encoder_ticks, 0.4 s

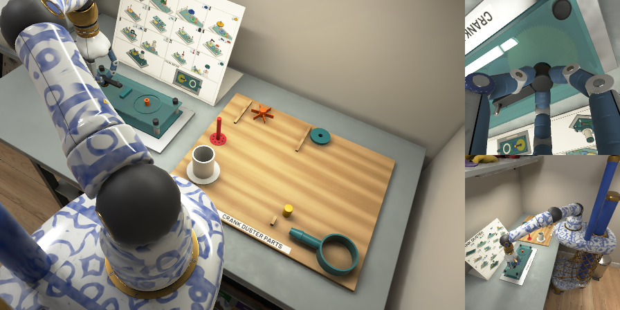R joints -70 70 -41 56 41 66 5, 442 478 83, 1 -2 -100, 87 48 -1, 16, tips 0 -16 145, 14 8 145, -13 8 146. Torso joints 594. Base. Camera -104 -200 785, 56 24 -79, 48 -87 7
1257,2848,1584,2690,2513,2804,2099,16,0,-16,145,14,8,145,-13,8,146,594,0,0,2048

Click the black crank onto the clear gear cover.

1263,2868,1592,2679,2516,2790,2101,39,0,19,118,-27,-16,103,28,-17,102,593,0,0,2048
